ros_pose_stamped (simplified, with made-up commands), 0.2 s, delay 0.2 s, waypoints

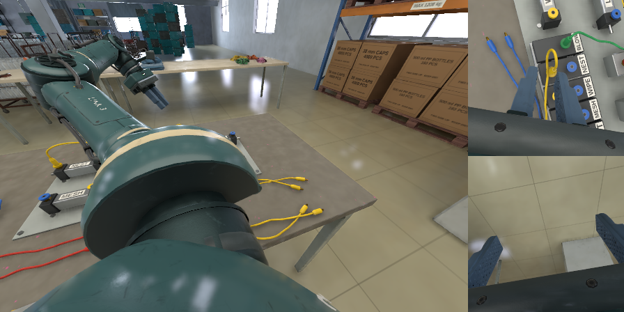R 335 -471 266, 34 0 -94, 0 100 0, 110. L 34 723 197, 49 -26 -83, -47 -88 0, 21. Base. Head 68 39. Camera 61 79 418, 29 72 -63, 93 -38 0
right_pose: {position: {x: 0.3345, y: -0.4713, z: 0.2663}, orientation: {x: -0.002, y: 0.985, z: 0.002, w: 0.173}}
right_gripper: {position: 0.1100}
left_pose: {position: {x: 0.0339, y: 0.7227, z: 0.1973}, orientation: {x: 0.928, y: -0.232, z: 0.283, w: 0.071}}
left_gripper: {position: 0.0211}
base: {forward: 0.0000, left: 0.0000, turn_left: 0.000}
head: {pan: 1.183, tilt: 0.682}

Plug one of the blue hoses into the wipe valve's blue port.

right_pose: {position: {x: 0.3347, y: -0.4712, z: 0.2662}, orientation: {x: -0.002, y: 0.985, z: 0.002, w: 0.173}}
left_pose: {position: {x: 0.0586, y: 0.7382, z: 0.1932}, orientation: {x: 0.930, y: -0.324, z: 0.165, w: 0.060}}
base: {forward: -0.0005, left: -0.0001, turn_left: 0.000}
head: {pan: 1.180, tilt: 0.682}
